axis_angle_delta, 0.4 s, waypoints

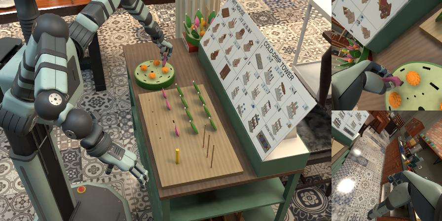R 443 -330 438, 0 0 -100, 100 0 0, 81, tips 13 -10 103, 18 89 104, 3 90 105, -11 90 102. L 294 663 96, -14 -13 -98, -68 -70 19, 6, tips 13 -29 105, 20 -48 105, 6 -47 106, -8 -34 53. Base. Camera 695 -876 1214, -19 71 -68, 97 24 -2

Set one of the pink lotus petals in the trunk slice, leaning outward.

right position: 0.0 0.0 0.0
left position: 0.0 -0.1 -0.6; rotation: 0.07 0.47 -0.88 0.5; gripper: 0.0; thumb: 0.0 -0.4 -0.1; index: 0.1 0.1 0.0; middle: -0.1 0.2 -0.1; ring: 0.0 0.0 0.0
base: 0.0 0.0 0.0
